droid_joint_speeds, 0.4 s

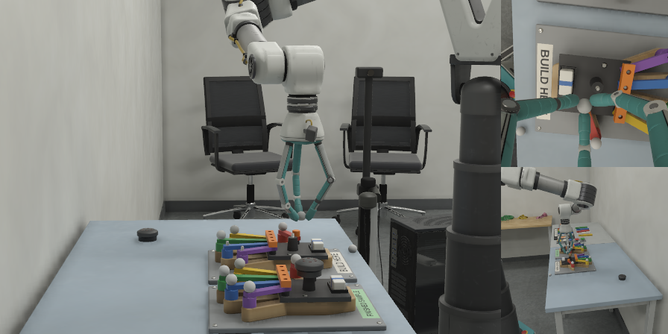R joints 67 44 -94 95 -109 73 -56, 464 -156 111, -1 0 -100, 35 -94 0, 15, tips 0 -14 199, 12 7 199, -12 7 199. Torso joints 530. Base. Camera 1692 800 458, -74 -66 -16, -66 75 0

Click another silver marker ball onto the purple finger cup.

[0.01, -0.23, 0.16, -0.79, 0.17, 0.00, 0.05, 1.00, 0.000, 0.000, 0.000, 0.000, 0.000, 0.000, 0.000, 0.000, 0.000, 0.000, 0.000, 0.000, 0.000]
